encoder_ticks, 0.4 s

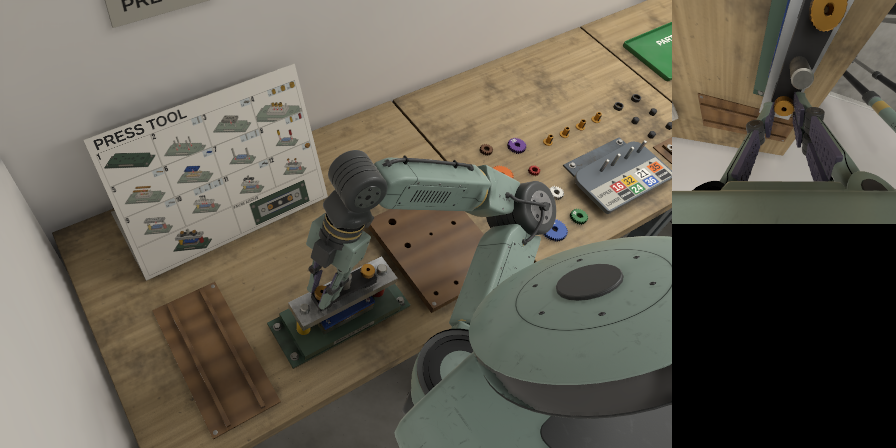R joints 70 95 -50 131 130 -102 -27, 498 25 1008, -4 25 -97, -98 -17 0, 24. Torso joints 603. Base. Camera 135 382 1931, 40 -41 -82, -65 -76 6
2847,3134,1476,3539,3527,890,1735,24,603,0,0,2048

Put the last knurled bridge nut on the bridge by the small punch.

2847,3134,1476,3539,3527,890,1735,39,603,0,0,2048
